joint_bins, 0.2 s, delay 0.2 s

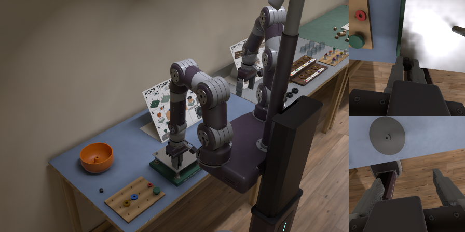R joints 35 4 15 128 0 33 -35, 283 -344 306, -1 0 -100, 0 -100 0, 94. L joints -11 10 66 103 12 2 -5, 289 143 115, 0 -1 -100, -8 -100 1, 17. Torso joints 822. Base. Camera -534 1012 1219, 57 -59 -57, -72 -70 0

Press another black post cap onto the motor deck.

128 128 128 128 128 128 128 255 129 128 131 125 128 128 127 23 128 128 128 128
